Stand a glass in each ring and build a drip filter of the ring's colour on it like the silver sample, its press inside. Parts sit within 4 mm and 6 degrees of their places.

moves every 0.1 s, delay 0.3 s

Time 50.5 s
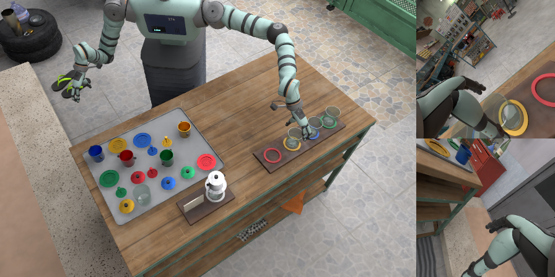C555 R352795518500600500456500410080t513490603i518589604m503590605e363801593 L593775447501600501433500574081t513510603i518412605m503410606e575724539

L499498502
hold
hold
hold
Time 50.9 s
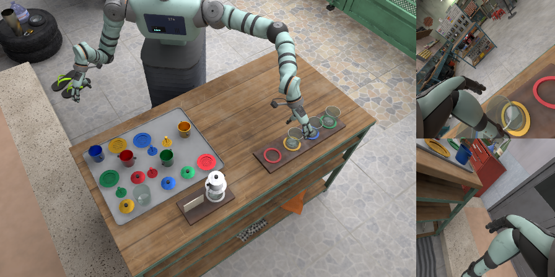C555 R352795518500600500456500410080t513490603i518589604m503590605e363801593 L593773447501600501433500575081t513510603i518412605m503410606e575723539

hold
L500498501
hold
L500498501
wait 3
L499498501 B504495500
B511487500
B519478500
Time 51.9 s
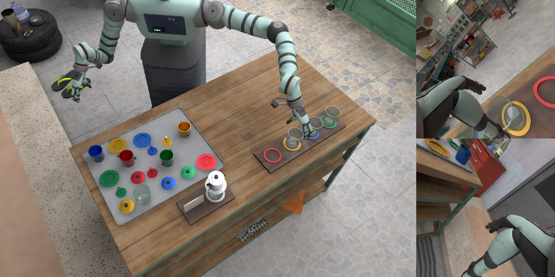C555 R352795518500600500456500410080t513490603i518589604m503590605e363801593 L593772447501600501433500574081t513510603i518412605m503410606e575723540

B527470500
B533463500
B537458499
B539454499
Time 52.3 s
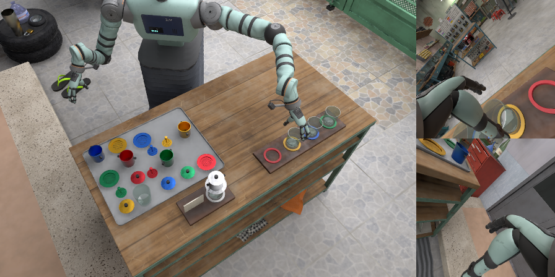C555 R347794514500600500456500410080t513490603i518589604m503590605e357801589 L588773444501600501433500574081t513510603i518412605m503410606e569723535

B541452500
B542453500
B540455499
B536459499
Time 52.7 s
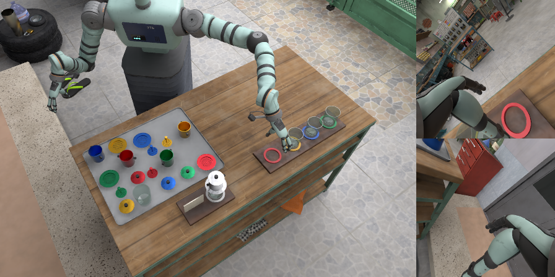C555 R326795500500600500456500410080t513490603i518589604m503590605e337801576 L567773429501600501433500575081t513510603i518412605m503410606e549723522

B531464500
B525471500
B518479500
B510489500
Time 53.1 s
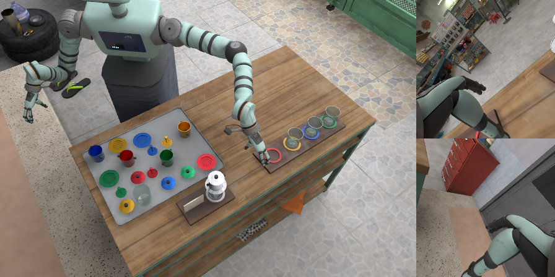C555 R304795485500600500456501410080t513490603i518589604m503590605e316801561 L545773414501600501434500575081t513510603i518412605m503410606e528723507

hold
hold
hold
hold
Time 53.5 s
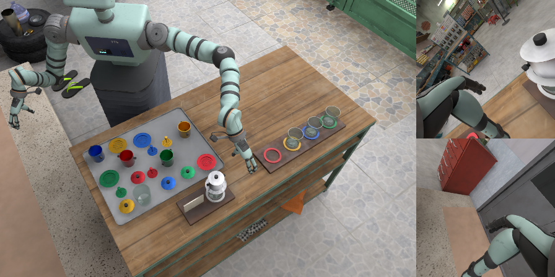C555 R293796478501600500456501410080t513490603i518589604m503590605e305801554 L534772407501600501434500575081t513510603i518412605m503410606e518723500

hold
hold
hold
hold
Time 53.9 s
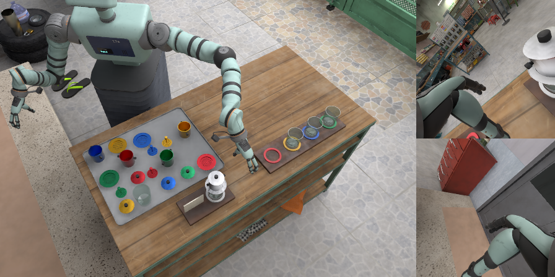C555 R295795479500600500456500410080t513490603i518589604m503590605e306801554 L535772408501600501433500575081t513510603i518412605m503410606e517723500

L498494501
L494489500499501500500
L483479497499503501500
L472469494499506501500
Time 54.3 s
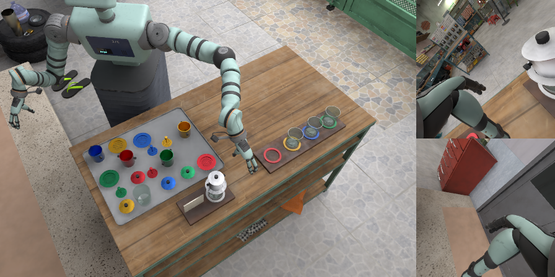C555 R294795479500600500456500410080t513490603i518589604m503590605e306801554 L535772408501600501433500575081t513510603i518412605m503410606e517723500

L460465491500509500500
L450467488500510500500
L443477486500511500500
L439487485500512500500
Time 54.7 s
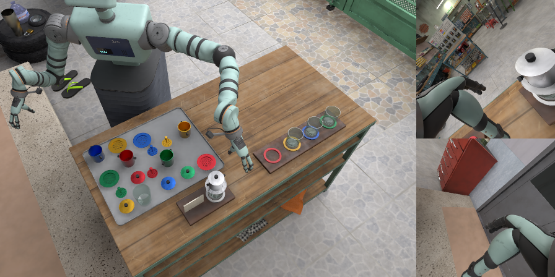C555 R294795479500600500456500410080t513490603i518589604m503590605e306801554 L528765406500600500437500578081t513510603i518412605m503410606e517721499

L438496485500513500500
L438503485500513500500
L438510485500513501500
L439516486500513501500e475510476
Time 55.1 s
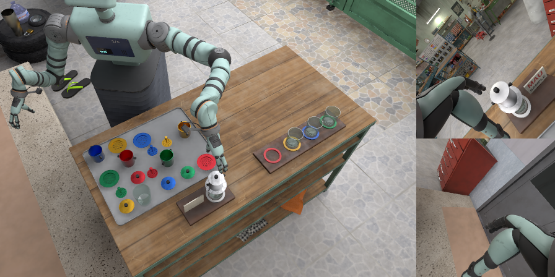C555 R294795479500600500456500410080t513490603i518589604m503590605e306801554 L504755399500600500451500587081t513510603i518412605m503410606e512720492

L439519486499513500500
L440520486499513500500
L441522486500512501500
L443522486500512501500
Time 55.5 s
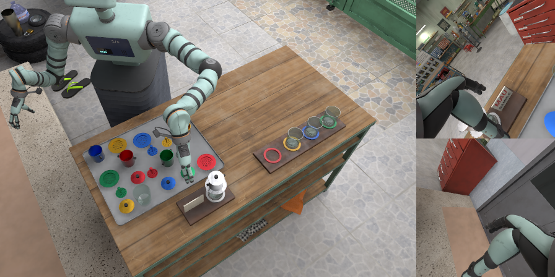C555 R294795479500600500456500410080t513490603i518589604m503590605e306801554 L477760392500600501469500595081t513510603i518412605m503410606e502724482

L450521488499510500500
L461519492499508500500
L477514496499505500500
L491508499
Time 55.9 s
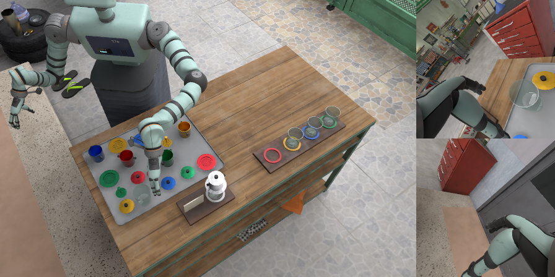C555 R294795479500600500456500410080t513490603i518589604m503590605e306800554 L451770385500600501488499599081t513510603i518412605m503410606e488730472

hold
L500499501500501501500
hold
hold
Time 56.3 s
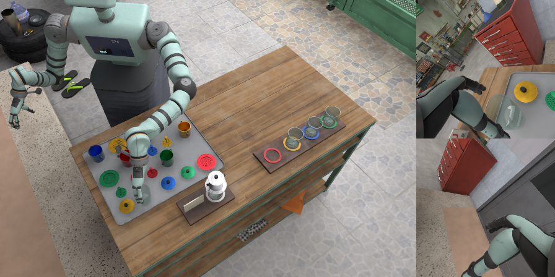C555 R294795479500600500456500410080t513490603i518589604m503590605e306800554 L439776382501600500496500600081t513510603i518412605m503410606e479734469

L501501501t500493501i500503501m500503500
L501503501t500491501i500505501m500505500
L501508501t500492501i500505501
L500512501t500494500i500502500m500504500
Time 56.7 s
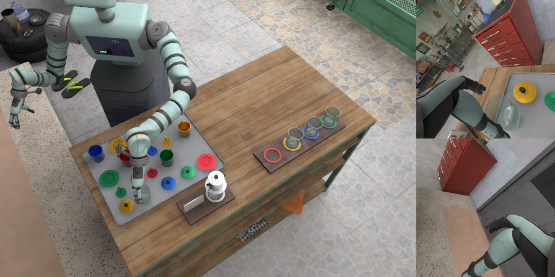C555 R294795479500600500456500410080t513490603i518589604m503590605e306800554 L439777382500600500497500600081t513510603i518412605m503410606e479735469

L500515501t500495500i500499499m500504500
L501516501t500495500m500504500
L501512501t499500500i500497498m500504500
L500507501i500493498m500504500
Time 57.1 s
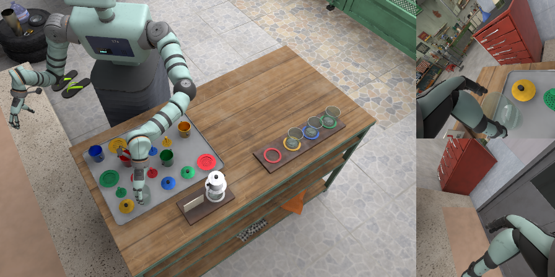C555 R294795479500600500456500410080t513490603i518589604m503590605e306800554 L439781382500600500497500600071t513501605i518420607m503415606e479737469

Lt500501500m500505500
hold
Lm500505500
Lm500505500
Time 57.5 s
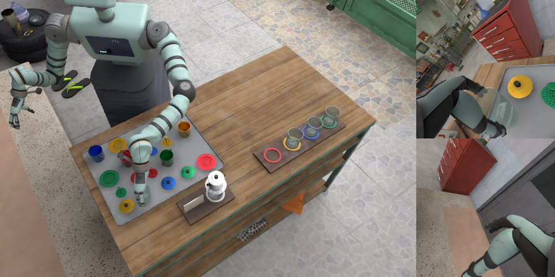C555 R294795479500600500456500410080t513490603i518589604m503590605e306800554 L439786382500600500497500600069t512500604i518418606m504420606e478739469

Lm500505499
Lm500505499
Lt500498500m499500500
Lt500490501i500503501m500502500
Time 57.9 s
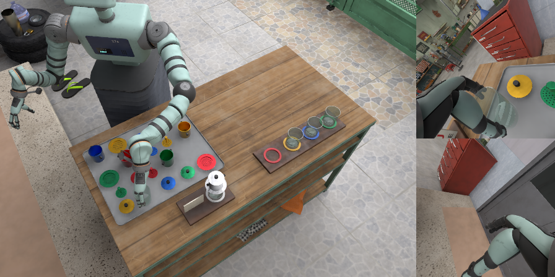C555 R294795479500600500456500410080t513490603i518589604m503590605e306800554 L439787382500600500497500600068t513501604i518415606m504426606e478740469

Lt501482500i500508502m500504500
Lt501478499i500512502m501508499
Lm501509499
L500495501t500480498i499510501m500511498
L501490502i499507501m500512498
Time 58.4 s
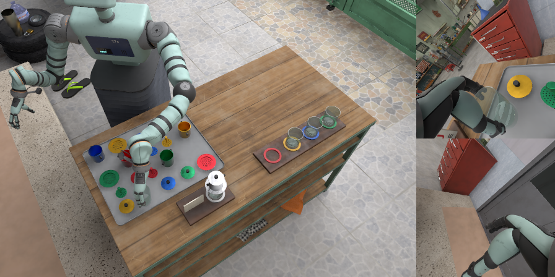C555 R294795479500600500456500410080t513490603i518589604m503590605e306800554 L439787382500600500497500600062t513496605i518417606m503427605e478740469

L508481507499498500500i500505501
L516475513499496500500e519486505
L531476521500493500500
L544480529501490500500
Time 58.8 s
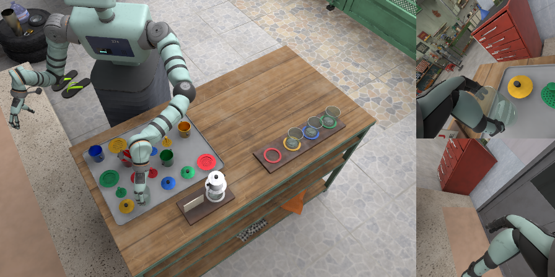C555 R294795479500600500456500410080t513490603i518589604m503590605e306800554 L439785382500600500497500600058t513495605i517422607m503427605e479739469

L552483534501488500500
L556485535501487500500
L557486535501487500500
L558486534501487500500
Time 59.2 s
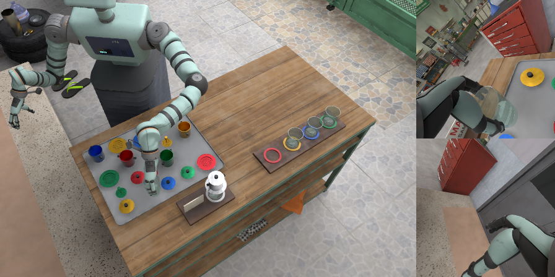C555 R294795479500600500456500410080t513490603i518589604m503590605e306801554 L452776390500600499486501599058t513495604i518421607m503428605e493733475

L559486532501487500500
L559486530501487500500
L560486528501487500500
L562485526501486500500
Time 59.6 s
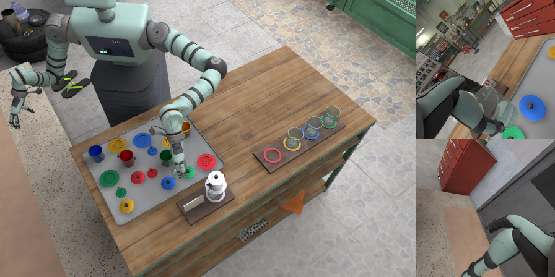C555 R294795479500600500456500410080t513490603i518589604m503590605e306801554 L477771405500600499468501595058t513495604i518421607m503428605e511725491

L562486524500486500500
L562488522500487499500
L563491519501487499500
L563496517501487500500
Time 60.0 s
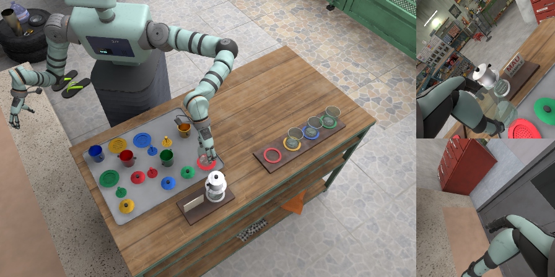C555 R294795479500600500456500410080t513490603i518589604m503590605e306801554 L503766417500600500449500586058t513495604i518421607m503428605e521716507

L562504515500487500500
L562512514500488499500
L560518513500488499500
L558520511499488499500
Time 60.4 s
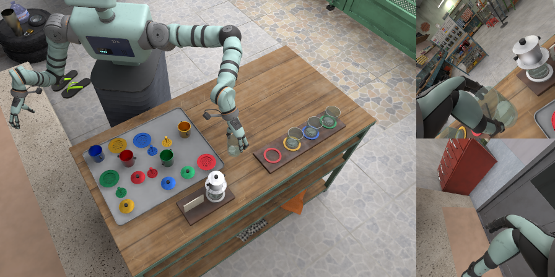C555 R294795479500600500456500410080t513490603i518589604m503590605e306801554 L531763425499600500433499575058t513495604i518421607m503428605e523710517

L550521509499490499500
L539519508500492499500
L524513505500495499500e498511488
L509507503500498499500
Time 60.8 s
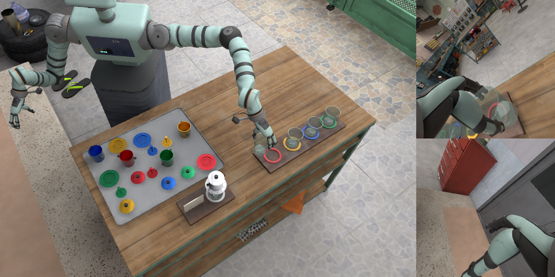C555 R294795479500600500456500410080t513490603i518589604m503590605e306801554 L558771430499600500421499561058t513495604i518421607m503428605e524713517

L501501501
hold
hold
hold
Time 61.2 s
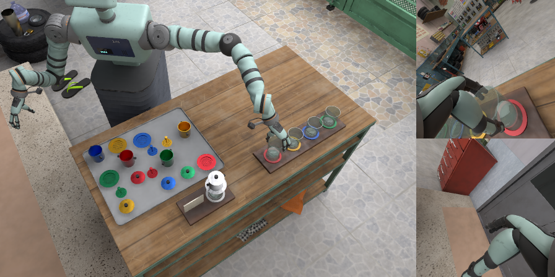C555 R294795479500600500456500410080t513490603i518589604m503590605e306801554 L570778432499600500416500554058t513495604i518421607m503428605e523717514

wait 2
L498497501
hold
Lt499481499i499506501m501511499
hold
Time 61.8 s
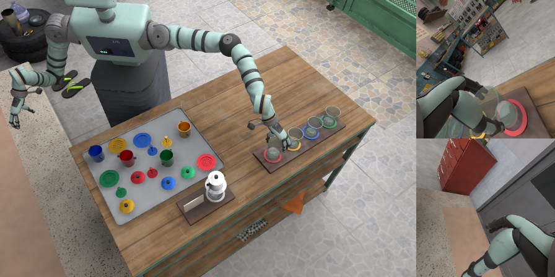C555 R294795479500600500456500410080t513490603i518589604m503590605e306801554 L570778432500600500416500555058t513495604i518421607m503428605e523718513

hold
L499499501
L499501502
L499504502
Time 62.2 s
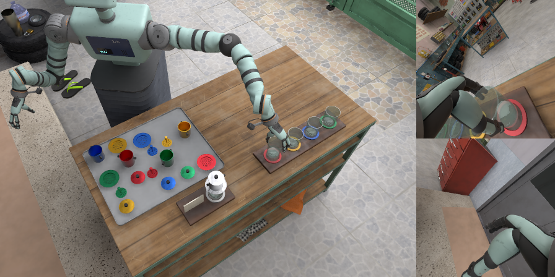C555 R294795479500600500456500410080t513490603i518589604m503590605e306801554 L570778432500600500416500555059t512495605i517421607m504427606e523718513

L500507502
L500507502
L499505502
L499503501
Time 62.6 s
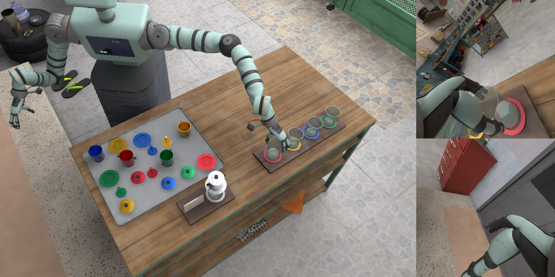C555 R294795479500600500456500410080t513490603i518589604m503590605e306801554 L570780432500600500416500555059t512495605i517421607m504427606e523718513

L499501501
hold
hold
hold
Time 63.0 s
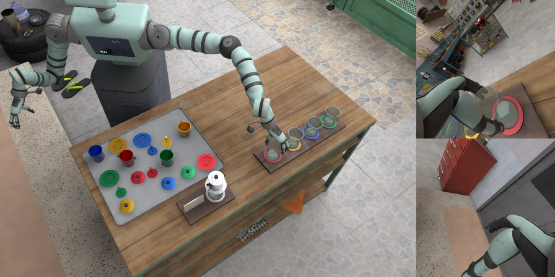C555 R294795479500600500456500410080t513490603i518589604m503590605e306801554 L570784433500600500416500555059t512495605i517421607m504427606e523720513

Lt501482499i499504500m501509498
Lt500494501i499494498m501503499
Lt501514499i500481492m500487497
Lt503531489i501473486m500471490
Lt501533485i501477486m499468488
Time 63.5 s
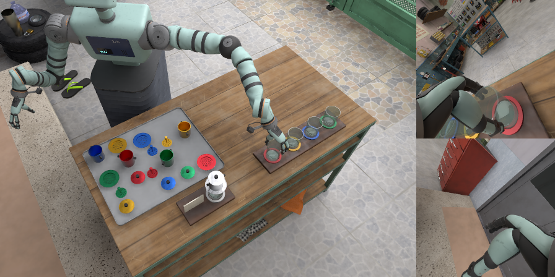C555 R294795479500600500456500410080t513490603i518589604m503590605e306801554 L570784433500600500416500555059t512495605i517421607m504427606e523720513

Lt499522487
Lt498510491i500494495
Lt499504496m500495496
hold
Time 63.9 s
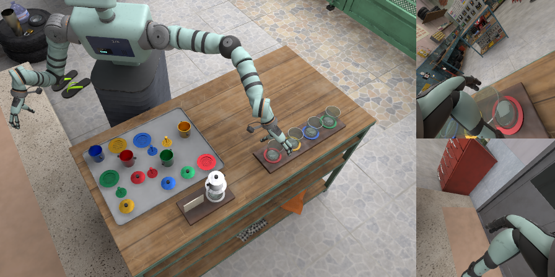C555 R294795479500600500456500410080t513490603i518589604m503590605e306801554 L570784433500600500416500555081t514525595i518394593m504397596e523720513

L499496501
L499493501
L499487501
L499480501
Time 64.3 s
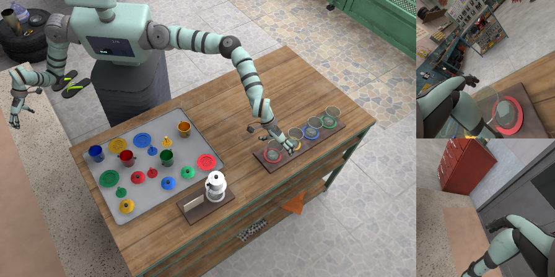C555 R294795479500600500456500410080t513490603i518589604m503590605e306801554 L570784433500600500416500555081t513531589i518390590m503390591e523720512

L499479502
L499484501
L499491501
hold
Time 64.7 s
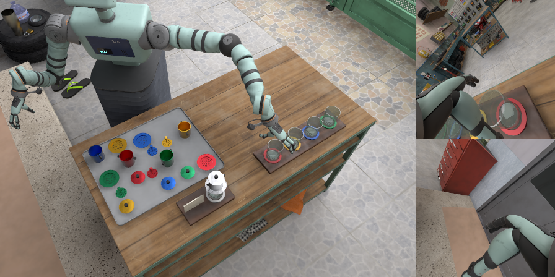C555 R294795479500600500456500410080t513490603i518589604m503590605e306801554 L570778433500600500416500554081t513531589i518390590m503390591e523718513

hold
hold
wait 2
L500498502
hold
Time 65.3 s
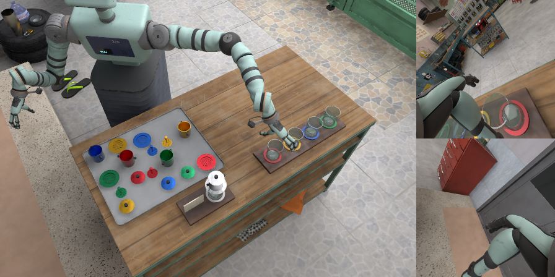C555 R294795479500600500456500410080t513490603i518589604m503590605e306801554 L570775433500600500416500555081t513531589i518390590m503390591e523717514

hold
L499497501
hold
Lt491494505m500503504
Lt492487509
Lt493487509m500503505
Lt496488507m500503504
